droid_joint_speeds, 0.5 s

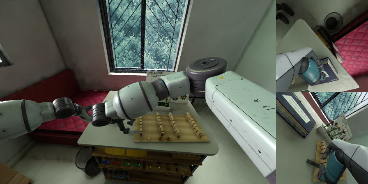R joints 127 8 -113 107 67 -107 114, 621 46 67, -13 -40 -91, 92 -38 3, 10, tips 24 36 133, 26 80 135, 8 54 93. L joints 116 71 -102 115 -117 37 50, 771 319 92, 94 -24 -25, 30 19 94, 0, tips 21 -43 153, 24 -73 155, 9 -54 93. Torso joints 385. Base. Head 0 32. Camera 241 0 577, 85 0 -53, 0 -100 0

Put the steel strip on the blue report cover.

[-0.04, 0.03, -0.04, 0.01, -0.05, 0.04, -0.02, 0.91, 0.000, 0.000, 0.000, 0.000, 0.000, 0.000, 0.000, 0.000, 0.000, 0.00, 0.00, 0.00, 0.00, 0.00, 0.00, 0.00, 1.00, 0.000, 0.000, 0.000, 0.000, 0.000, 0.000, 0.000, 0.000, 0.000, 0.000, 0.000, 0.000, 0.000, 0.00, 0.00]
